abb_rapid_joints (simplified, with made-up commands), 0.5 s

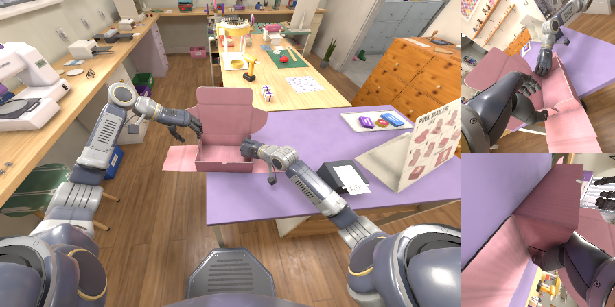R joints 53 38 -83 96 37 -40 -67, 576 -103 825, 79 -14 -60, 13 99 -6, 0, tips 14 37 124, 21 51 124, 4 50 125, -12 50 122, -27 49 109. L joints 41 62 -51 78 92 -89 -57, 528 143 952, 7 -20 -98, -11 97 -21, 50, tips 15 -16 124, 21 -80 125, 4 -82 125, -13 -81 122, -28 -83 109. Torso joints 521. Base. Head -2 51. Camera 108 -1 1376, 62 -2 -78, -3 -100 0
T_ROB_R: MoveAbsJ [53.0,38.5,-83.2,96.5,37.1,-40.3,-66.7], v10, fine, tool0;
T_ROB_R: g_MoveTo 0.0;
T_ROB_R: Set_thumb [14.1,36.7,123.9];
T_ROB_R: Set_index [20.6,50.7,124.4];
T_ROB_R: Set_middle [3.7,50.5,124.9];
T_ROB_R: Set_ring [-12.4,50.3,121.8];
T_ROB_R: Set_little [-27.5,49.5,109.1];
T_ROB_L: MoveAbsJ [40.6,61.9,-51.2,77.7,92.4,-88.7,-57.0], v10, fine, tool0;
T_ROB_L: g_MoveTo 50.2;
T_ROB_L: Set_thumb [15.2,-15.8,124.2];
T_ROB_L: Set_index [21.3,-80.0,125.2];
T_ROB_L: Set_middle [4.0,-81.9,125.4];
T_ROB_L: Set_ring [-12.8,-81.4,121.7];
T_ROB_L: Set_little [-27.5,-83.2,109.3];
Set_torso [520.5];
Set_base [0.0,0.0,0.0];
Set_head [-1.6,51.3];

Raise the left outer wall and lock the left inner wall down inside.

T_ROB_R: MoveAbsJ [54.6,36.9,-84.9,95.8,36.0,-37.5,-68.6], v20, fine, tool0;
T_ROB_R: Set_thumb [16.5,47.4,120.5];
T_ROB_R: Set_index [20.4,46.9,122.9];
T_ROB_R: Set_middle [4.1,47.5,123.9];
T_ROB_R: Set_ring [-12.0,48.5,120.9];
T_ROB_R: Set_little [-27.1,49.4,108.7];
T_ROB_L: MoveAbsJ [52.3,55.1,-45.8,68.0,98.9,-93.6,-71.1], v300, fine, tool0;
T_ROB_L: g_MoveTo 49.9;
T_ROB_L: Set_thumb [14.8,-14.3,124.1];
T_ROB_L: Set_index [21.3,-79.8,125.2];
T_ROB_L: Set_middle [4.0,-78.9,125.4];
T_ROB_L: Set_ring [-12.8,-80.1,121.7];
T_ROB_L: Set_little [-27.5,-81.8,109.3];
Set_torso [519.0];
Set_base [0.0,0.1,0.0];
